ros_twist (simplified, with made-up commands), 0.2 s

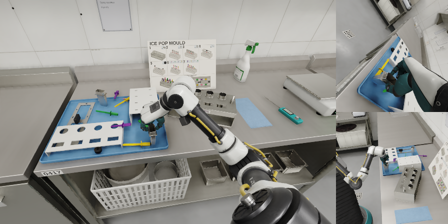R 463 -297 997, 23 -11 -97, 43 90 0, 16, tips 15 26 124, 15 69 125, 6 44 74, -10 40 66, -21 39 59. Base. Head -38 39. Camera 73 -58 1468, 59 -48 -65, -62 -78 2

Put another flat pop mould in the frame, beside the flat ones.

twist: {linear: {x: 0.000, y: 0.000, z: 0.000}, angular: {x: 0.00, y: 0.00, z: 0.00}}
gripper: {position: 0.011}
thumb: {thumb_x: 0.000, thumb_y: 0.007, thumb_z: 0.000}
index: {index_x: 0.001, index_y: -0.010, index_z: 0.000}
middle: {middle_x: 0.000, middle_y: 0.000, middle_z: 0.000}
ring: {ring_x: 0.000, ring_y: 0.000, ring_z: 0.000}
little: {little_x: 0.000, little_y: 0.000, little_z: 0.000}
cmd_vel: {linear: {x: 0.000, y: 0.000}, angular: {z: 0.00}}
head: {pan: 0.00, tilt: 0.00}
